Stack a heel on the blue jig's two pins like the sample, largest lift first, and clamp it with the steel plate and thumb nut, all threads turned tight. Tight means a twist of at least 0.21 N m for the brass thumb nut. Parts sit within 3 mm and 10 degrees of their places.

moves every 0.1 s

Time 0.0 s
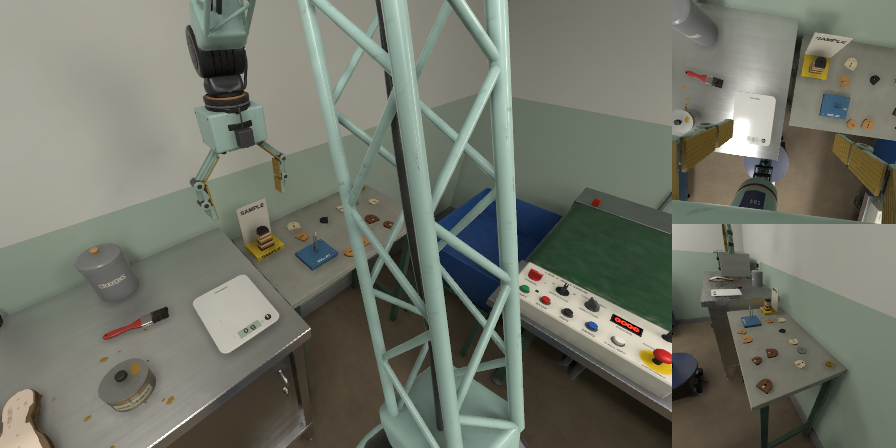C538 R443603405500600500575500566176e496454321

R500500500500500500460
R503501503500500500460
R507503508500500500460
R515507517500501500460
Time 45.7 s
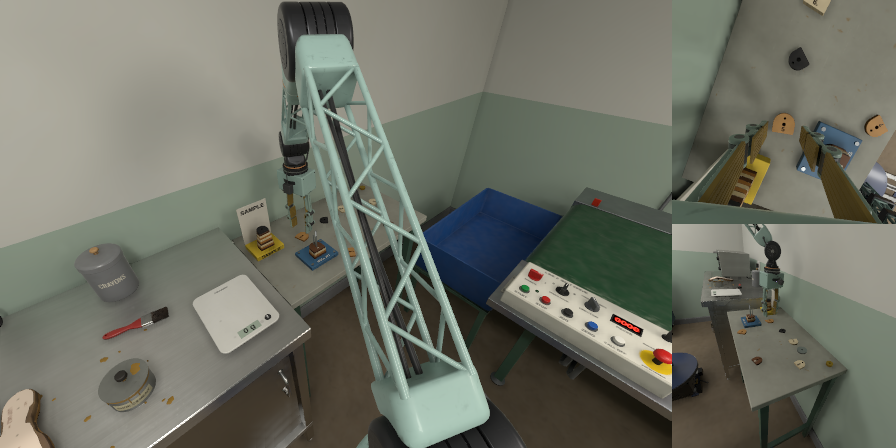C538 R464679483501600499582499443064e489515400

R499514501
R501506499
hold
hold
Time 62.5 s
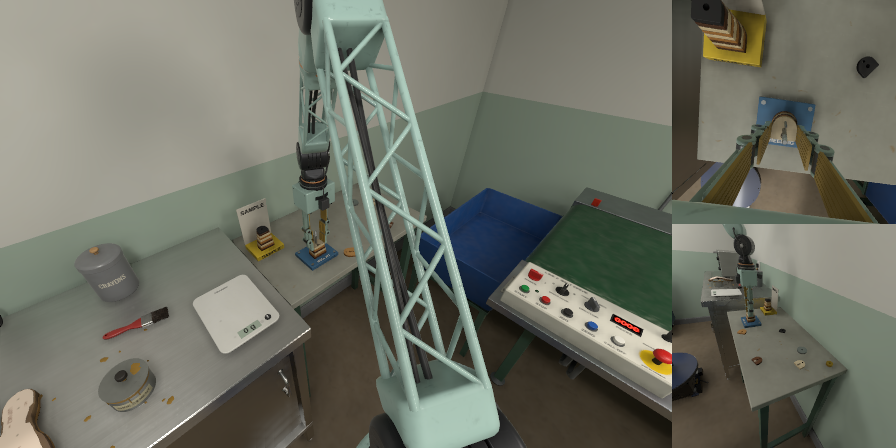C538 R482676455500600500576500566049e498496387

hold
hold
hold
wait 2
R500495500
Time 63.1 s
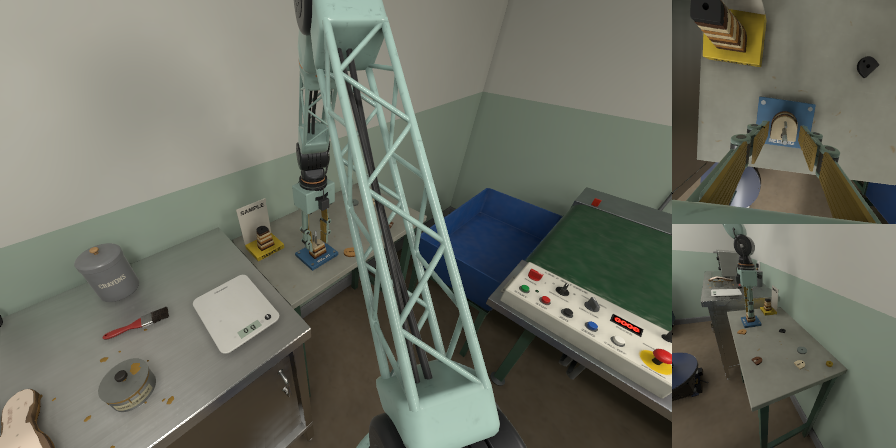C538 R482676455500600500576500566060e498496387

R500488500
R500478500
R502472501500498500500
R511474502499492500500
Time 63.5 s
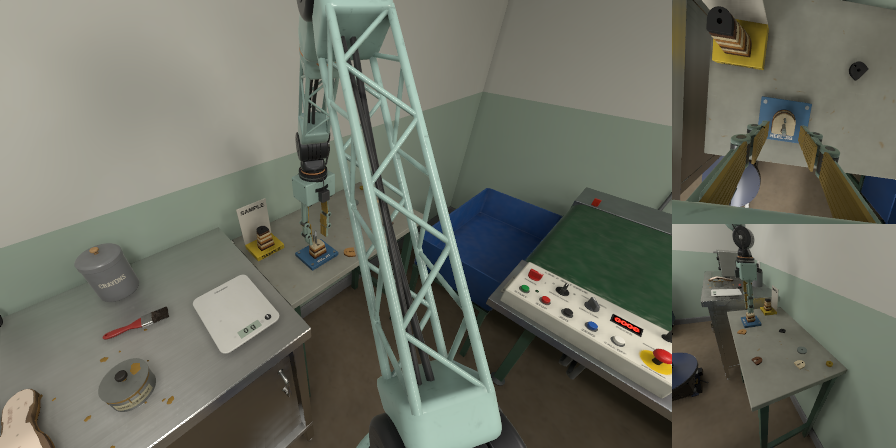C538 R482667455500600501574499567060e500491383

R523481503499485500500
R536492506499476500500
R544500506500469500500
R546510507500465500500
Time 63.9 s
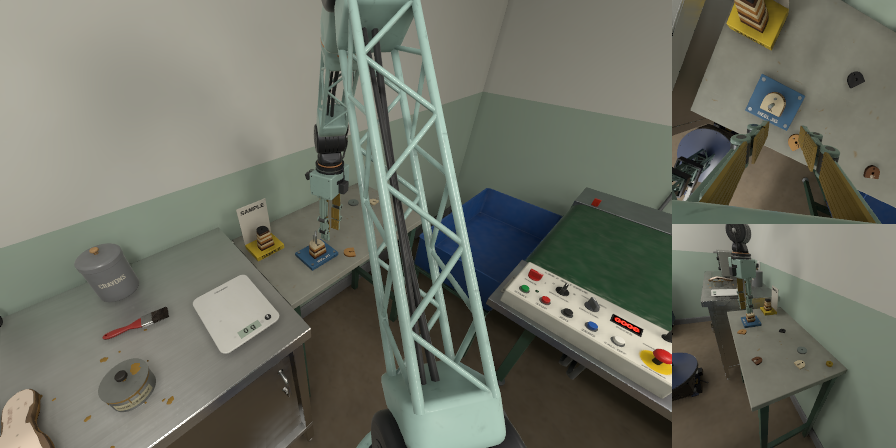C538 R497664457500600500545500589060e508488382

R544516506500464500500
R539523506500466499500
R534529505500469499500
R523530504501475499500
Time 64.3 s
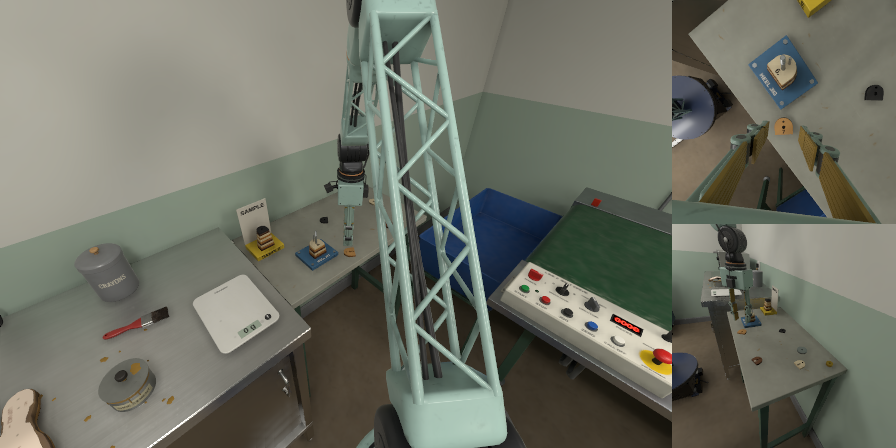C538 R513674459499600499500501600060e518493388

R513528502501482499500
R505520501501491499500
R501514500
R500507500501500499500
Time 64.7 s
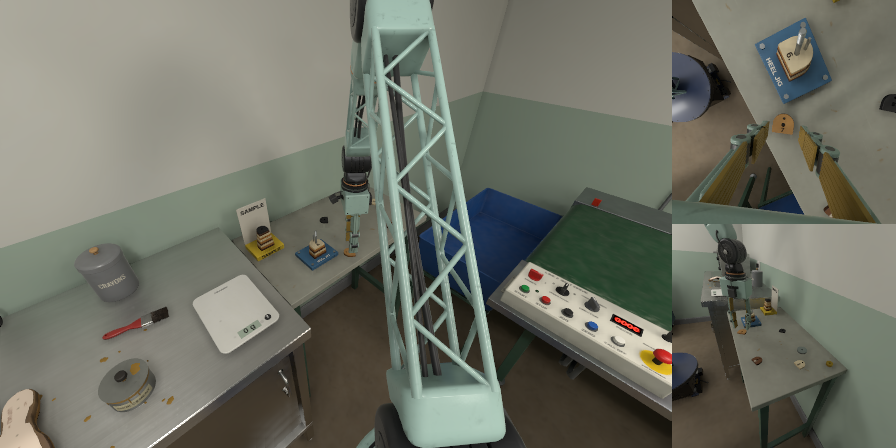C538 R515682459499600500488500599060e520499393

hold
hold
hold
R500504500
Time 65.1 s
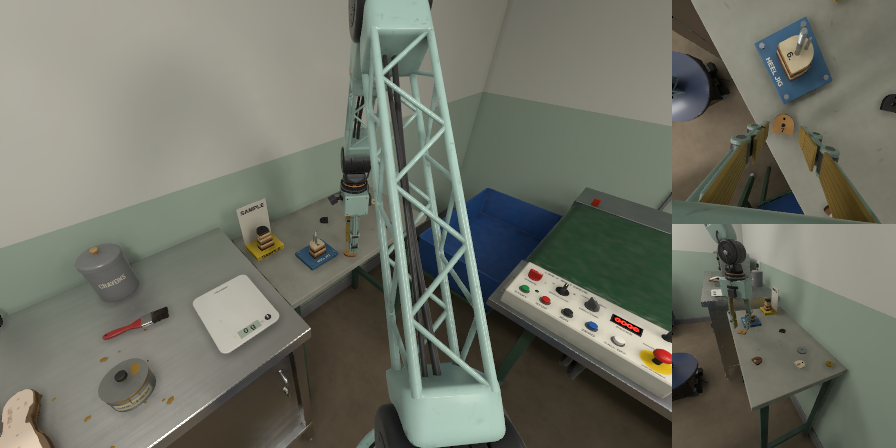C538 R515682459500600500488500599060e519499393

R500509500
R499515499
R499518499
R500515500
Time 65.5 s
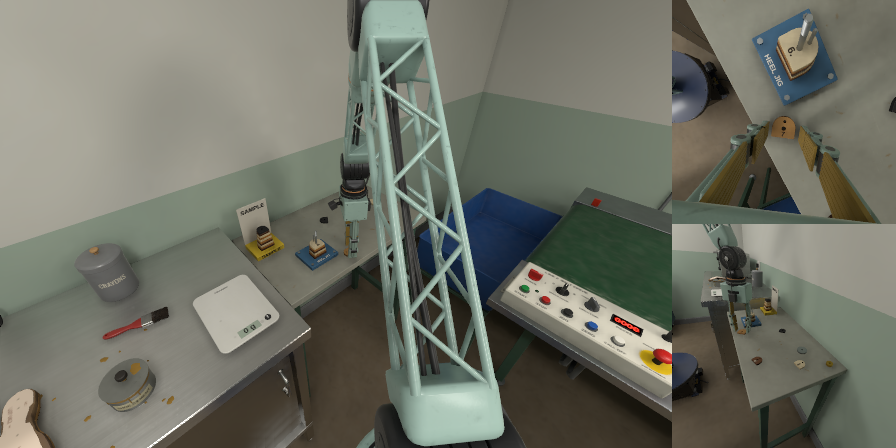C538 R514688459500600500488500599060e519502396

R500510500
R500504500
hold
hold
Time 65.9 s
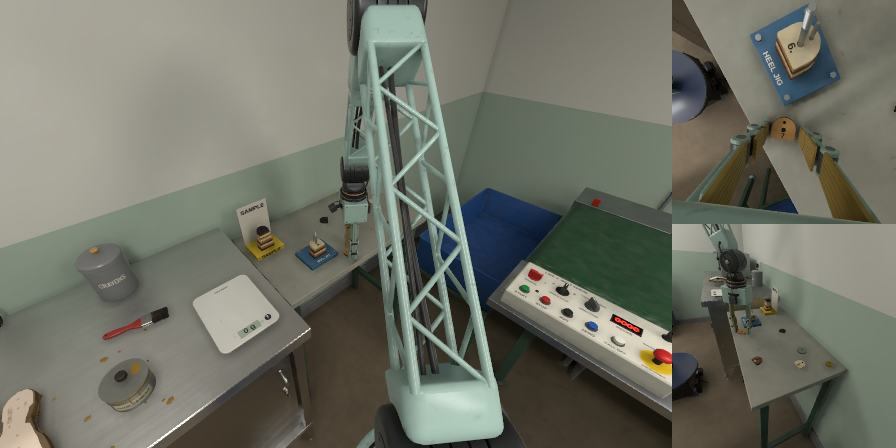C538 R514690459500600500488500599060e519504398

R500500500500500500478
R500500500
hold
hold
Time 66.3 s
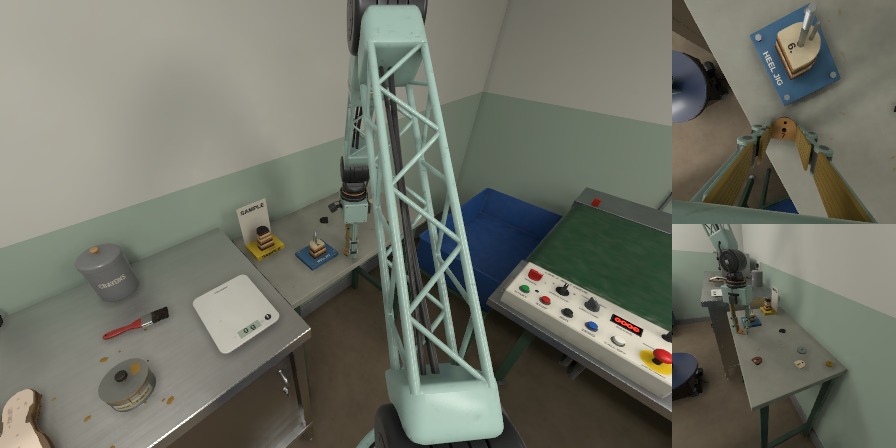C538 R514690459500600500488500599046e519504398

hold
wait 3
R500494500
R500487500
R499474499500506500500
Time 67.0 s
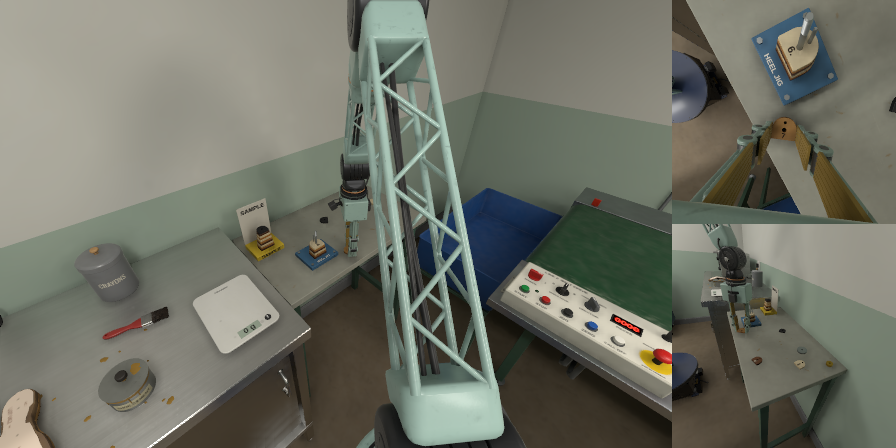C538 R514687459500600500488500599046e519503396

R497464499500513500500
R491452498499521500500
R485446499499527500500
R475446497499531500500
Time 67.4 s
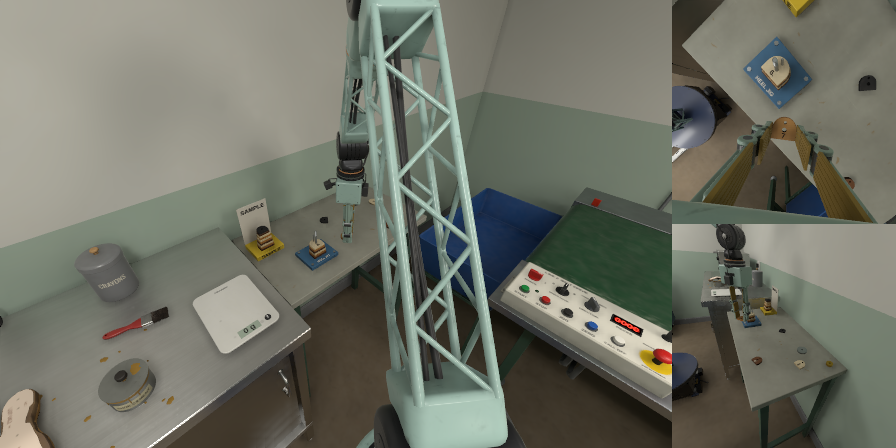C538 R510667458500600501521499598046e518491386

R466450495499534500500
R457460494499534500500
R452470494498532500500
R452485494499526501500
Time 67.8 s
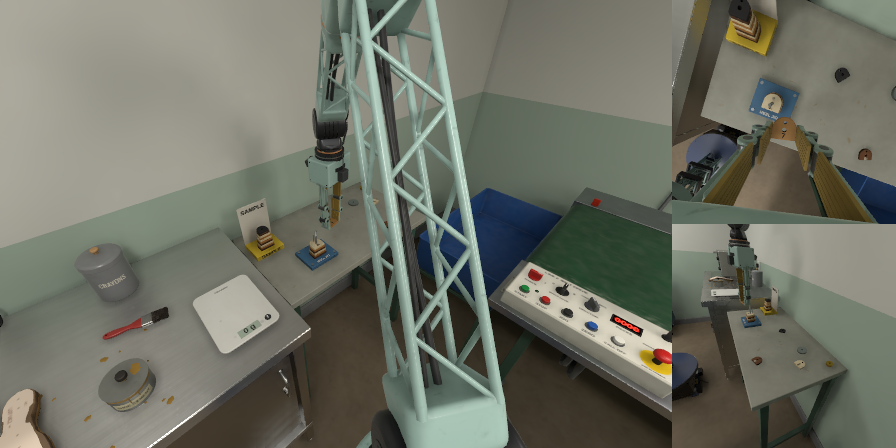C538 R493651456501600501563499578046e509482375

R457498494499520501500
R470511496500514501500
R482518498499509501500
R493518499500504502500
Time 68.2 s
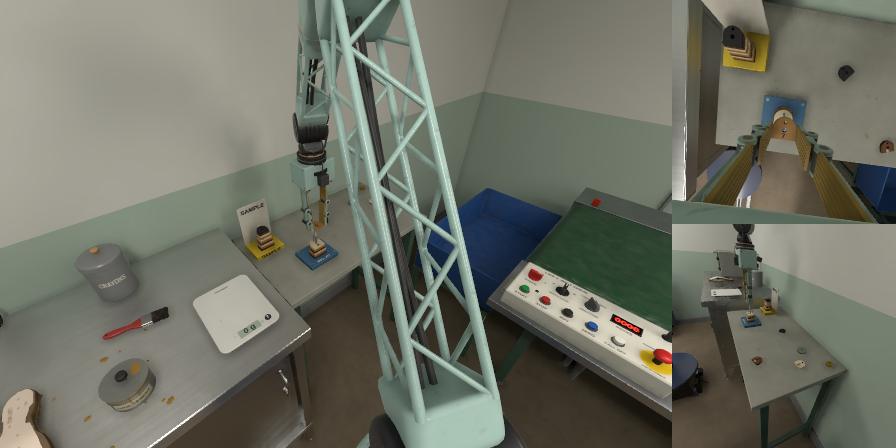C538 R482655455501600500576499565046e501484376

R497512500
R500505500
hold
hold
hold
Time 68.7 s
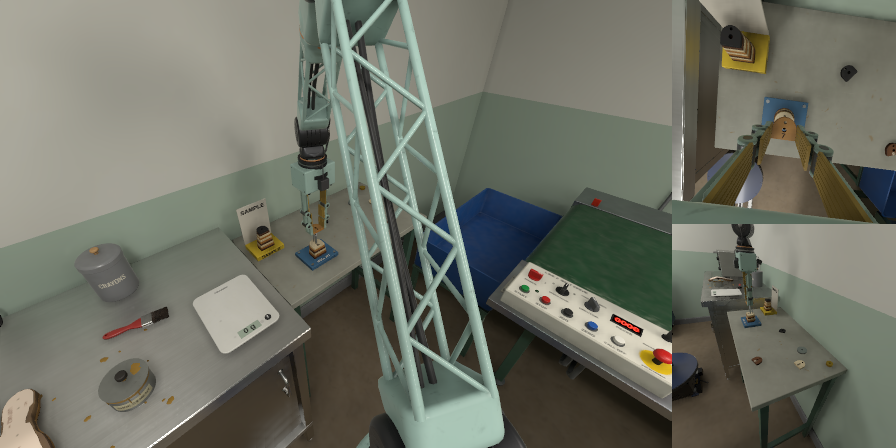C538 R482658455500600500576500565046e501486377

R500501500
R500502500
R500504500
R500505500
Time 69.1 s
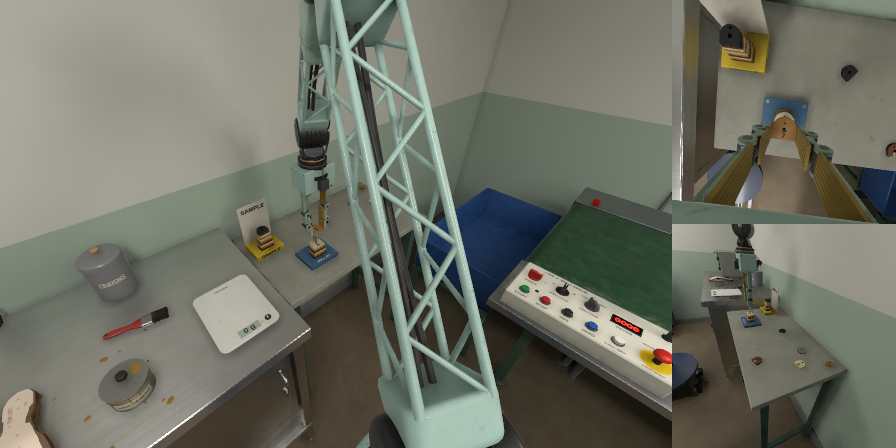C538 R482659455500600500576500565046e501486378

R500505500
R500505499
R500505499
R500505500
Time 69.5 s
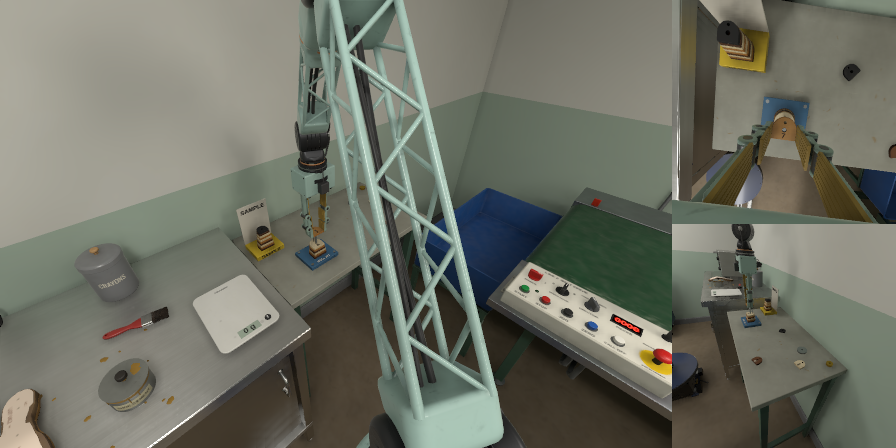C538 R482661455500600500576500565046e501487379

R500504500
hold
hold
hold
R500507500
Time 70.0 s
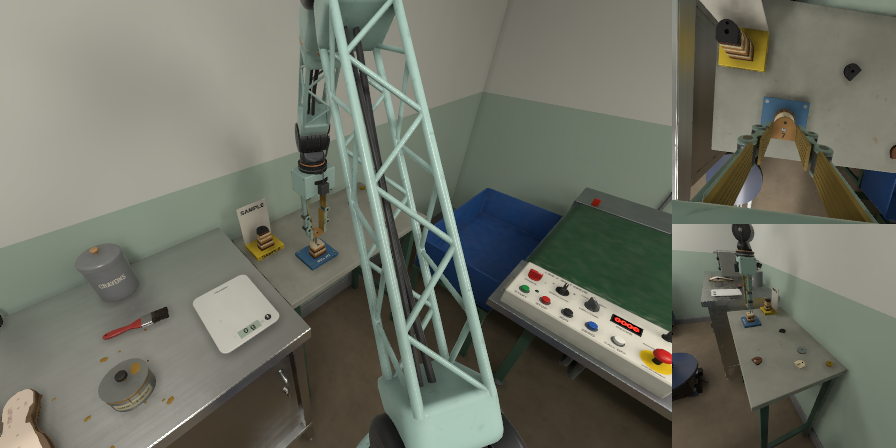C538 R482662455500600500576500565046e500488380

R500515500
R500524501
R500527500
R500522500
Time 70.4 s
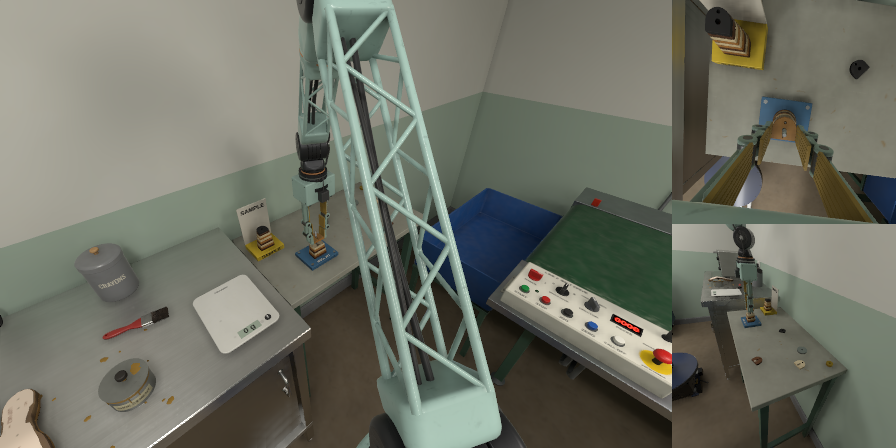C538 R482670455500600500576500565046e499492384

R500514500
R500506500
R500503500500500500512
R500501500
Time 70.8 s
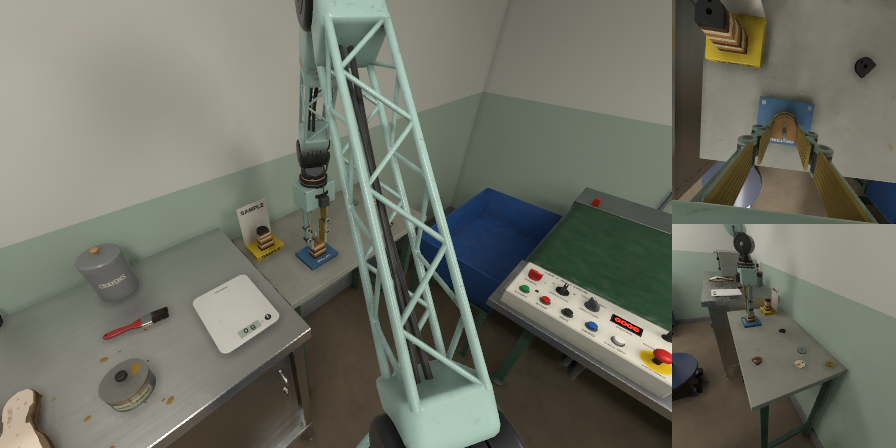C538 R482674455500600500576500565046e499495386

hold
hold
hold
hold
R500494500
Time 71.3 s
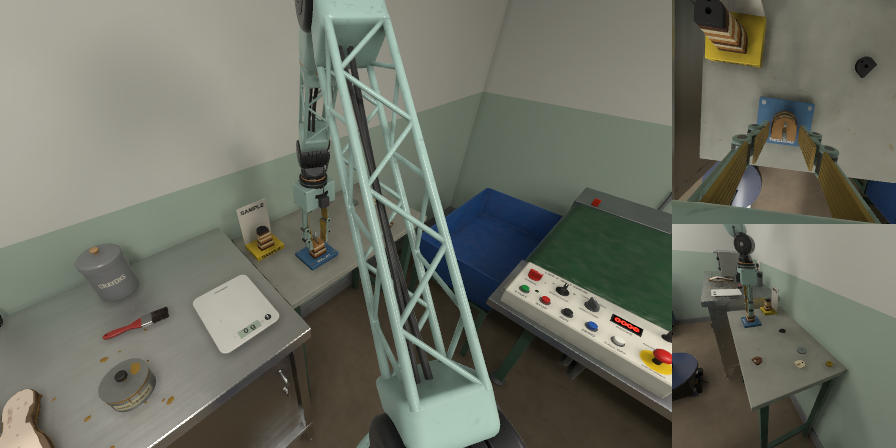C538 R482674455500600500576500565058e499495386

R500486500
R500475500
R501468502
R506466509500500500500
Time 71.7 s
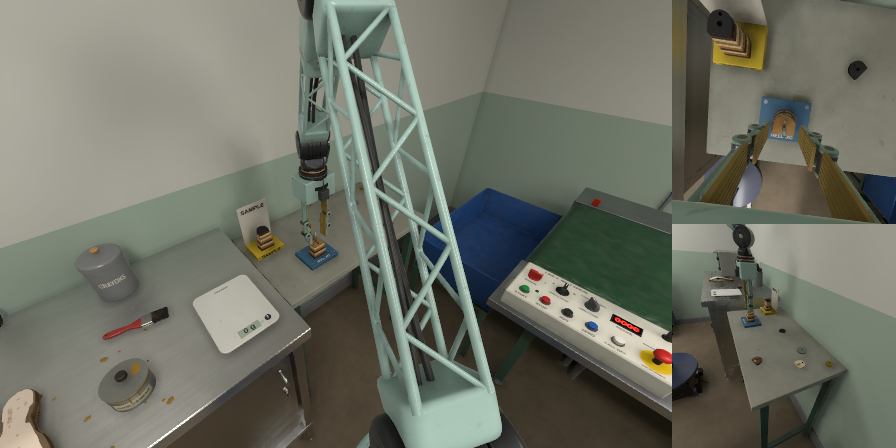C538 R482665455500600500576500565058e500490382

R513469519501499501500
R523477533501498502500
R530483545501498502500
R535489552502498502500
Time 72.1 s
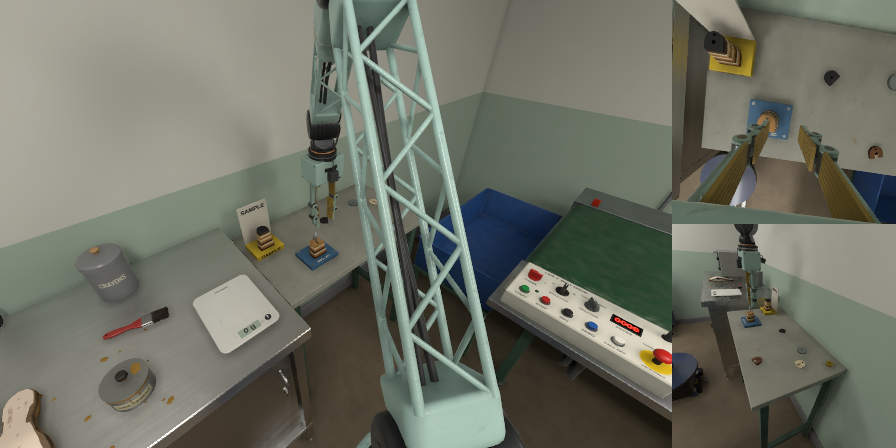C538 R490654467498600502574500567058e507488382

R536494554503498502500
R537497554503498502500
R537500555504497502500
R536503554505497503500
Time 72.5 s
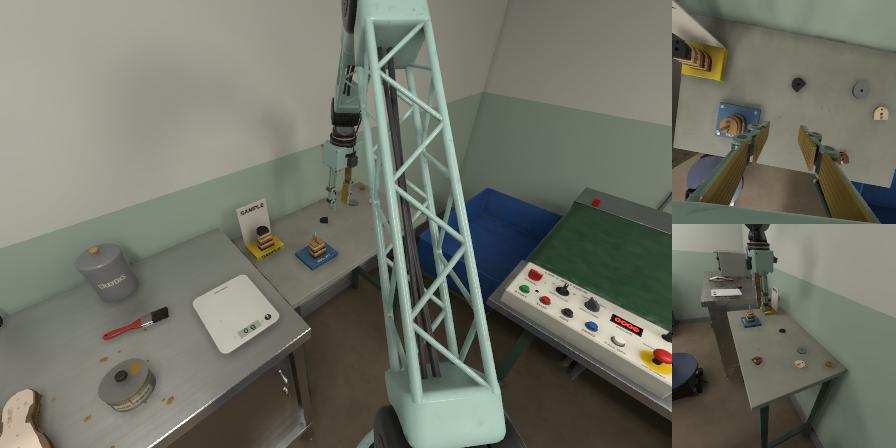C538 R505652488494600504572502569058e518497391

R536505553505497503500
R537507554505497503500
R536509554505497502500
R536511554506498503500
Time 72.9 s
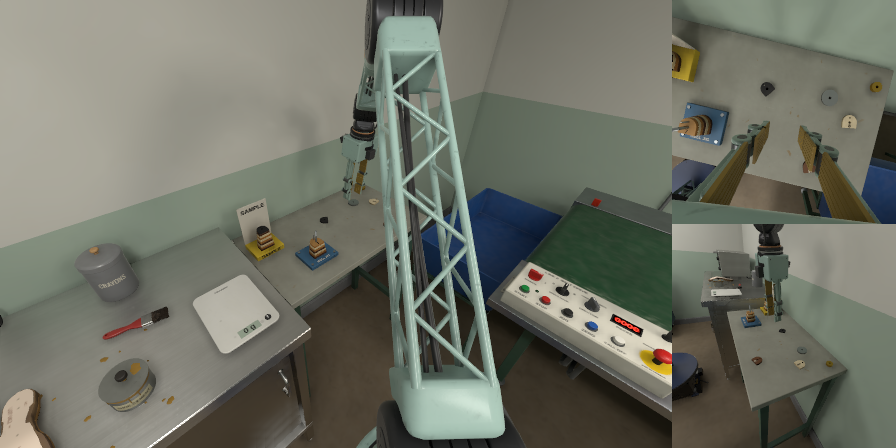C538 R518654507490599506569502572058e528510402

R535514554506498503500
R536517553505497503500
R535520552505497502500
R534524551505498502500
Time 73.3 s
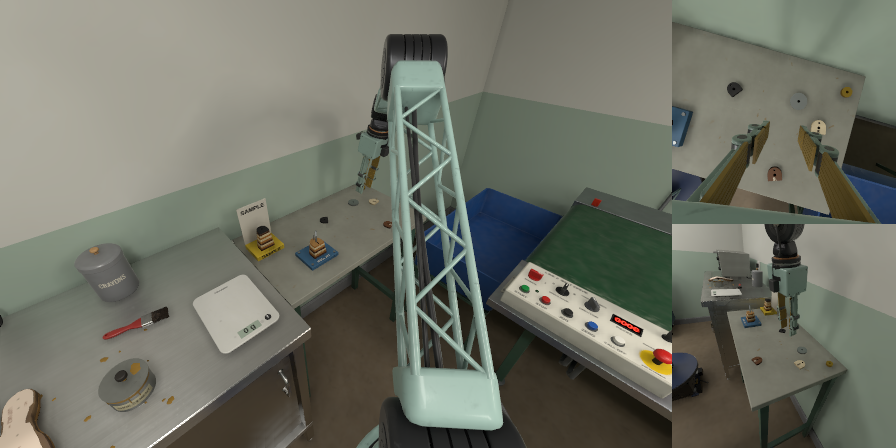C538 R534660531486598510565502576058e539530414

R532528549505498503500
R527532543505499502500
R522535534505499502500
R513533521
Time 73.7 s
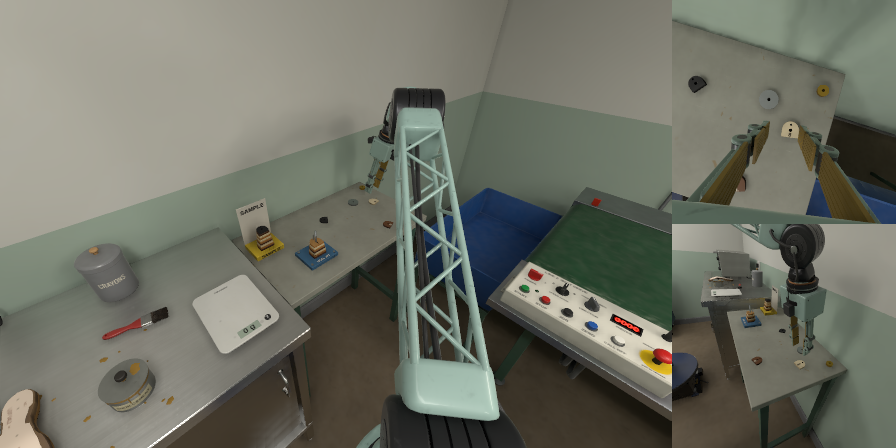C538 R546671547482598512563502578058e547556424

R508531513504500501500
R502522506
R500514502
R500507500
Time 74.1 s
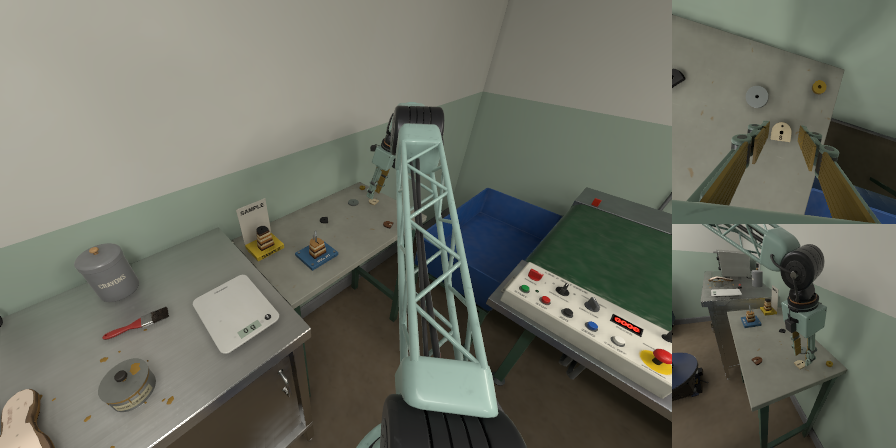C538 R548681551481597514563501578058e549564426

hold
hold
hold
R500505499
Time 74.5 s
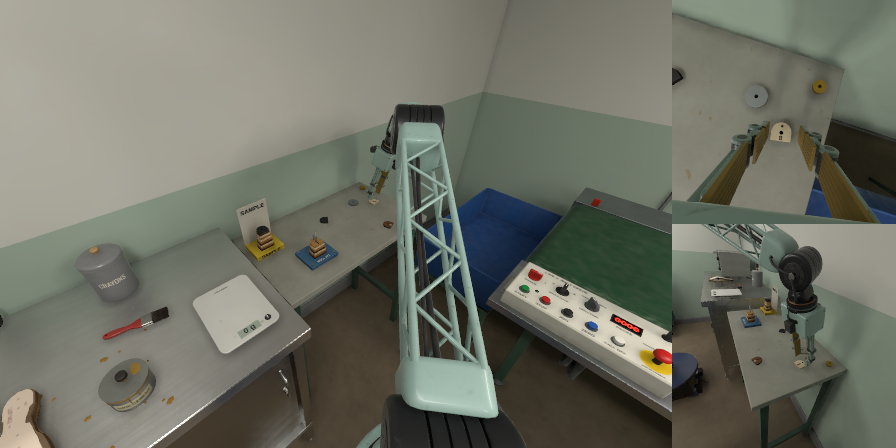C538 R548681551481597515563500578058e549563426

R500510499
R499516499
R499518499
R499515499
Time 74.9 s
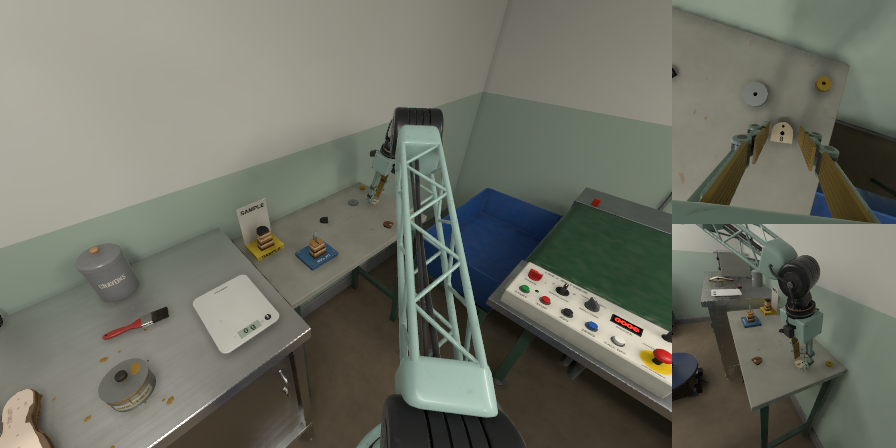C538 R548687550481597515563500578058e549566427

R500509500
R500503500
R500501500
hold
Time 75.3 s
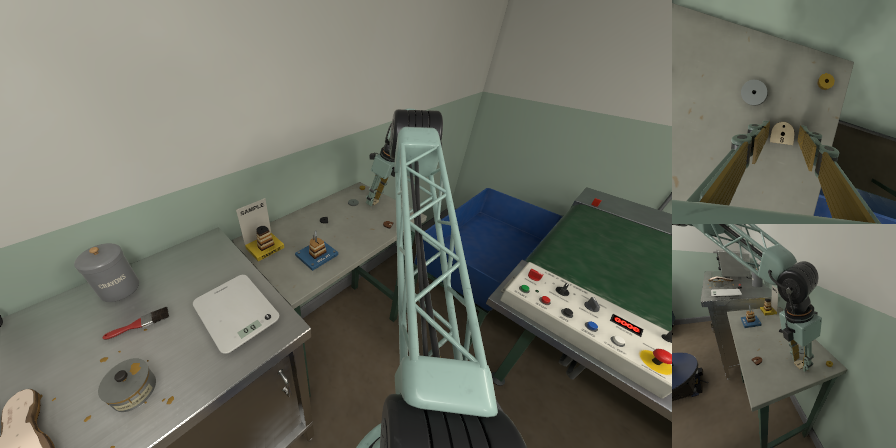C538 R548689550481597515563500578058e549567427

R500500500500501500478
hold
R500500500500500500500
hold
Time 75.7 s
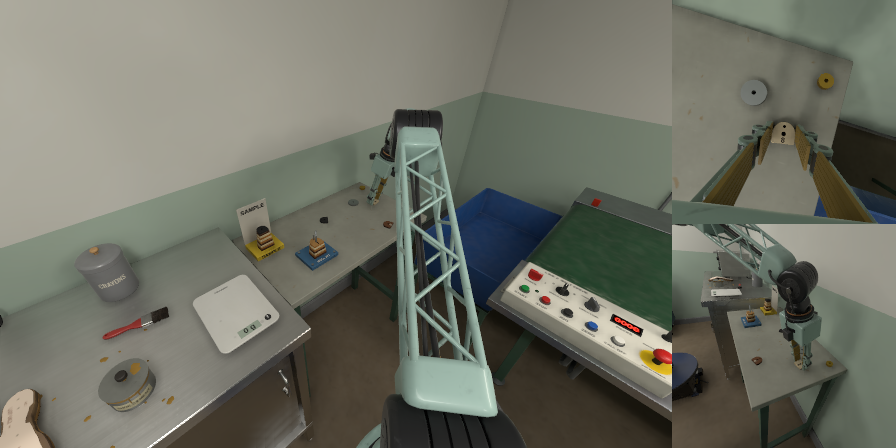C538 R548689550481597515563500577044e549567427

hold
hold
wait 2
R500494500
R500485499
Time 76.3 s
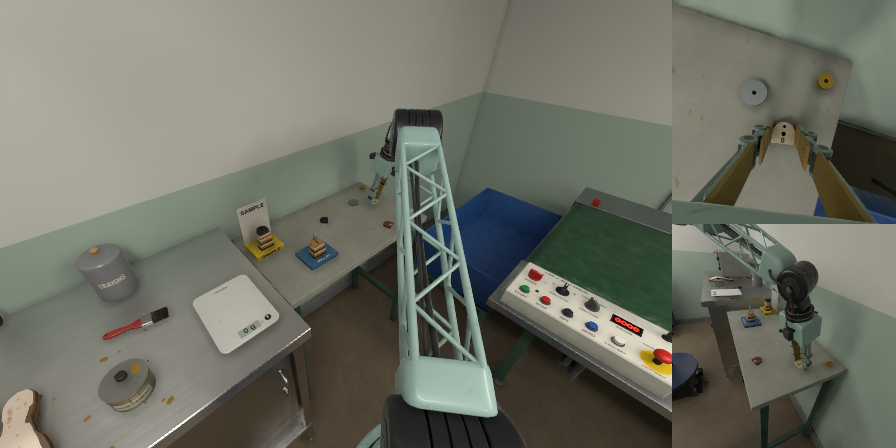C538 R548688550481597516563500577044e549566427

R498469496
R495457492500501500500
R488449484499502500500
R483449475
